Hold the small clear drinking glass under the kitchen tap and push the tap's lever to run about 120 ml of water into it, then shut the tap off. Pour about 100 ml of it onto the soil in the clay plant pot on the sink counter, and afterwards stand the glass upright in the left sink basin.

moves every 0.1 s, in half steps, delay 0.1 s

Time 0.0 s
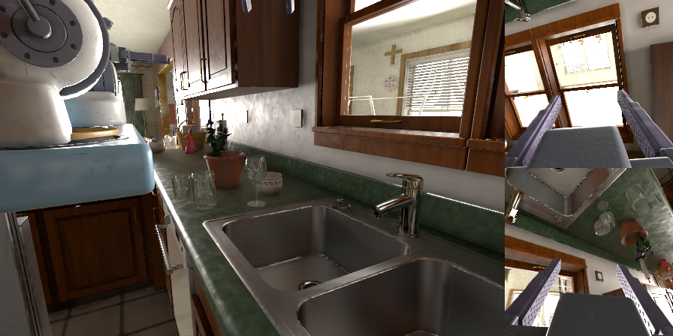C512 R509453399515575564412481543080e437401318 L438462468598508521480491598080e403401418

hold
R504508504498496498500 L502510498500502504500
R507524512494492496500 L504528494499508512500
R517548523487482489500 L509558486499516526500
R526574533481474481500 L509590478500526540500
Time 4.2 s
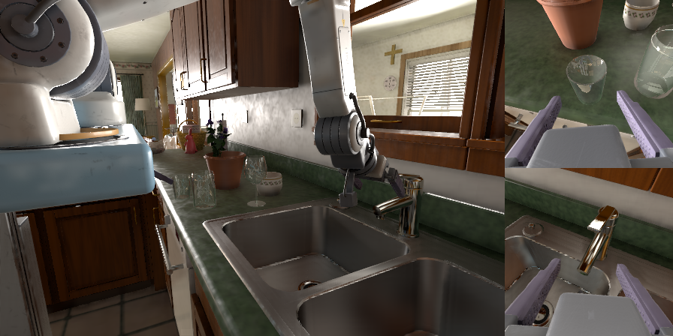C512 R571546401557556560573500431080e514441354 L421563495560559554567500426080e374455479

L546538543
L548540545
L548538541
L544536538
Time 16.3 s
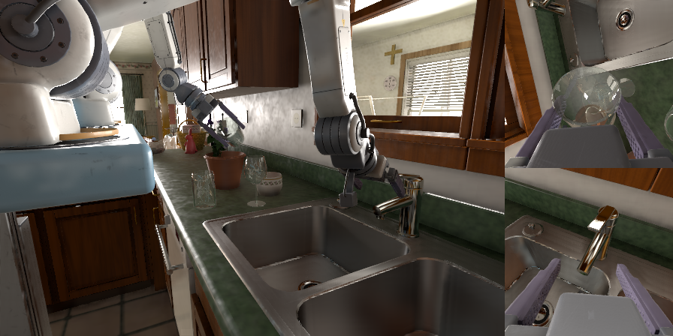C512 R571546401557556560572500431080e514441354 L491521465572569503434570474066e430409440

L602514425457476488500
L598522427459474490500
L592532433459474490500
L588538437460472492500
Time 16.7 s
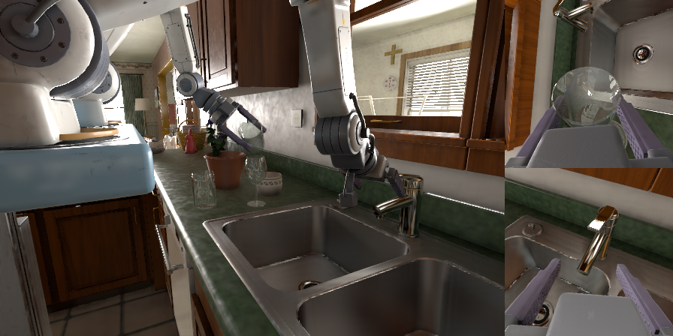C512 R571546401557556560572500431080e514441354 L507524453576565497443565449066e443413440

L581546440460470492500
L579550444460470494500
L575556448460470496500
L571560452460470496500
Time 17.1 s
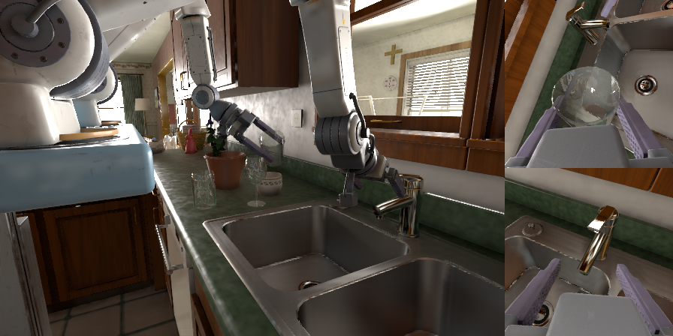C512 R571546401557556560572500431080e514441354 L521532444579561496456552427066e458422438

L567566454460468498500
L565570455462468498500
L562572457462468500500
L560574457462468500500
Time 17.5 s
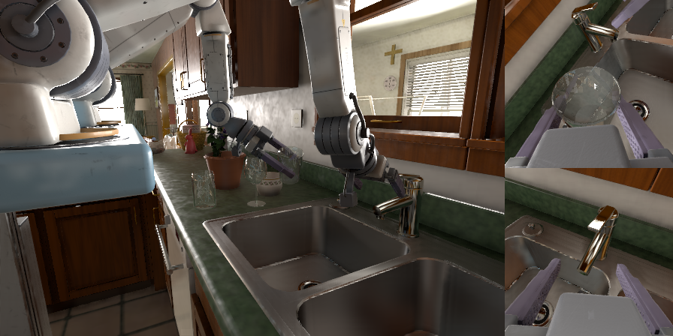C512 R571546401557556560572500431080e514441354 L532544436581559497472534410066e471433434

L558574459462466500500
R500500500500500500483 L560576459462466500500
R504500504 L564580457462468498500
R510502509500500500472 L569586454464470498500
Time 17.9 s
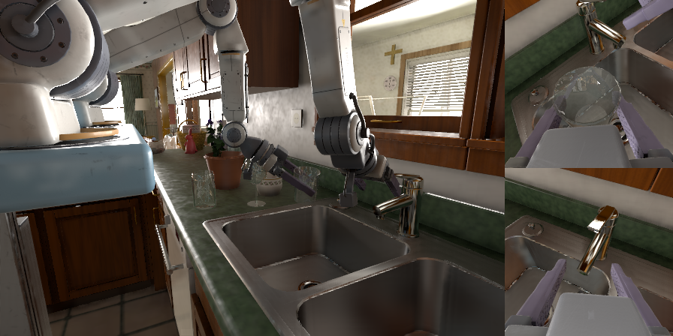C512 R572546401557556560572500431063e514441354 L542556430581558500490514401066e482446428

R515502515 L573594448472478498500
R521504519500500500475 L577598446482484501500
R523504521 L581596444
R523504523500500500489 L583588444496496500500
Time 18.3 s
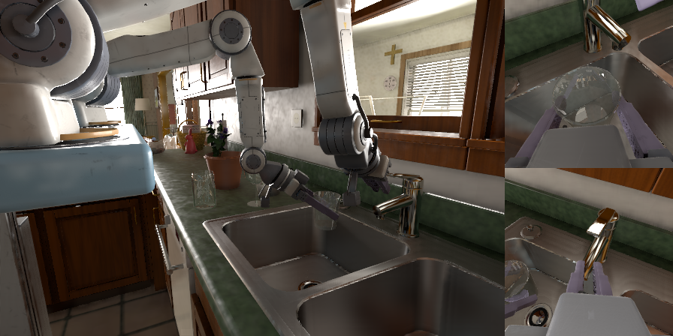C512 R575547404557556560572500431011e515443355 L555572421581558501501501400066e489463419

R523504523 L587572445
R525502525 L587554447
R525500525 L587534453
R525500525 L578520458
